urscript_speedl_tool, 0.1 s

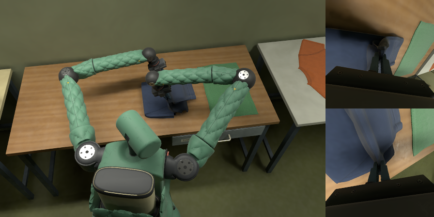R 9 1402 1144, 41 91 6, 91 -42 2, 7. L -19 1402 1346, 41 91 6, 90 -42 12, 8. Base. Camera 1656, -1 80 60, 100 2 0

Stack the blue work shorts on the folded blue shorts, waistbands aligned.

speedl(in_tool([-0.003, -0.093, 0.007, -0.21, 0.07, 0.04]), a=5) # right
rq_move(239) # right
speedl(in_tool([-0.003, -0.096, 0.001, -0.26, -0.04, 0.00]), a=5) # left
rq_move(242) # left
set_base([0.000, 0.000, 0.00])
